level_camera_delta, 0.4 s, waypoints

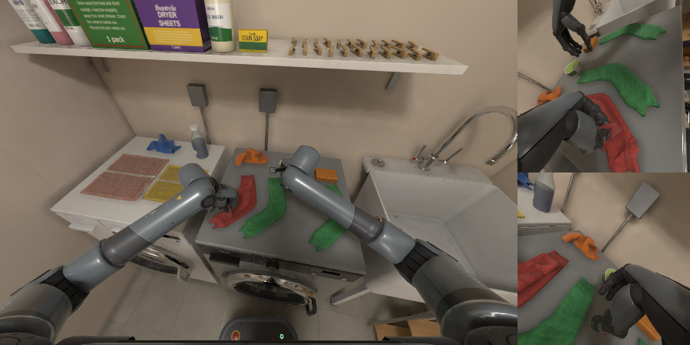R 109 519 468, -1 100 0, -2 0 100, 37, tips 16 20 123, 26 74 125, 6 74 125, -15 74 121. L -121 572 360, -14 98 -11, -76 -18 -63, 0, tips 17 -45 120, 25 -60 125, 6 -58 124, -13 -53 121. Base. Head 0 46. Camera 1477, 0 72 70, 100 0 0

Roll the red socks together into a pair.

R501500501501499500500t500500500i500499500m500499500r500500500 L502502502495500505500t503477488i498520491m500509495r500500500
